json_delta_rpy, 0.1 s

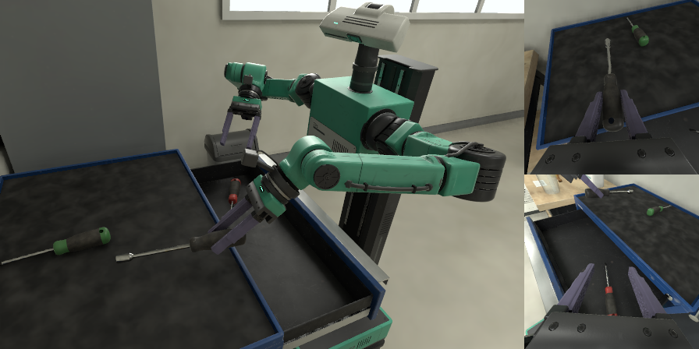R 402 -56 1047, 50 62 -60, 77 -63 0, 64. L 575 276 1034, 72 -12 -68, -18 -98 -1, 33. Camera 733 732 1475, -40 -75 -52, -90 43 6

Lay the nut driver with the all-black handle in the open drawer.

{"left": {"position": {"x": -15.0, "y": 2.8, "z": 4.3}, "rotation": {"roll": 0.1, "pitch": 0.6, "yaw": -3.7}, "grip": 0.00}}
